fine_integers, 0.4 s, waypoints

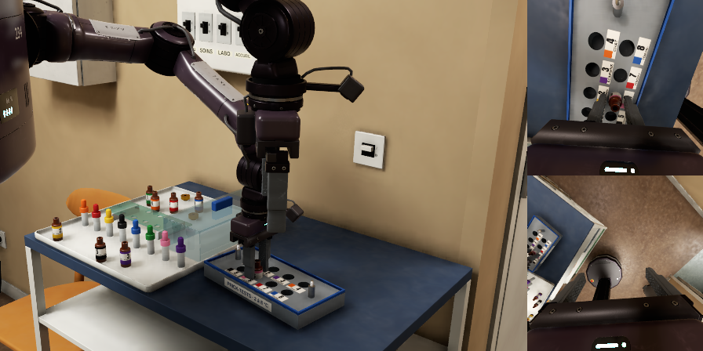R 505 -200 355, 0 0 -100, 0 -100 0, 110. L 507 222 50, 0 0 -100, -68 -73 0, 33. Base. Camera 452 -897 620, 6 95 -31, 100 -5 2
50464,-20049,35494,-31414,0,44,11000,50688,22184,5016,-29203,11531,0,3299,0,0,0

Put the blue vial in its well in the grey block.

50483,-20027,35501,-31414,1,29,11000,50653,22333,4916,-29207,11535,-8,3342,-8,4,1
